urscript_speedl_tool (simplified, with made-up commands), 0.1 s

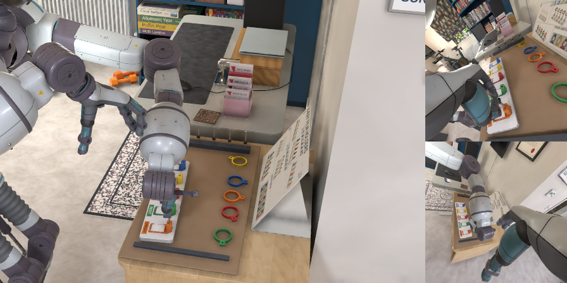R -215 706 1081, 0 100 0, 75 0 67, 119, tips 21 -14 152, 30 130 154, 6 130 155. L -102 1125 1315, -1 99 11, 8 11 -99, 0, tips 24 -46 133, 28 -66 135, 9 -56 78. Camera 1230, 2 55 84, 100 -3 0

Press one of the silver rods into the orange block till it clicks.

right: speedl(in_tool([0.000, 0.000, 0.000, 0.00, 0.00, 0.00]), a=5)
right: rq_move(0)
right: set_thumb([0.000, 0.000, 0.000])
right: set_index([0.000, 0.000, 0.000])
right: set_middle([0.000, 0.000, 0.000])
left: speedl(in_tool([-0.002, 0.003, 0.023, 0.00, 0.00, 0.00]), a=5)
left: rq_move(255)
left: set_thumb([0.000, 0.000, 0.000])
left: set_index([0.000, 0.000, 0.000])
left: set_middle([0.000, 0.000, 0.000])
